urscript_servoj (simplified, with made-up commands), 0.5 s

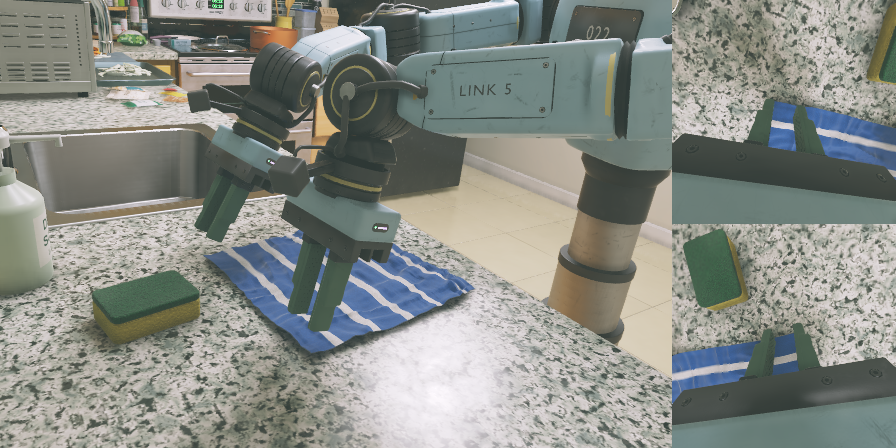R joints 80 0 -89 50 -114 58 -146, 645 38 967, 46 19 -87, 37 -93 -1, 24. L joints 87 38 -99 84 74 -74 71, 564 246 965, 24 10 -97, 37 -93 -1, 26. Torso joints 342. Camera 684 697 1255, -27 -88 -39, -96 26 8
right: servoj([1.3881, -0.0005, -1.5510, 0.8657, -1.9982, 1.0155, -2.5546])
right: rq_move(199)
left: servoj([1.5213, 0.6673, -1.7246, 1.4705, 1.2945, -1.2971, 1.2460])
left: rq_move(196)
set_torso([0.342])

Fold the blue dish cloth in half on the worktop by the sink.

right: servoj([1.3551, -0.0246, -1.5639, 0.8173, -2.0086, 0.9766, -2.5655])
left: servoj([1.4767, 0.6329, -1.7282, 1.4086, 1.2725, -1.2581, 1.2339])
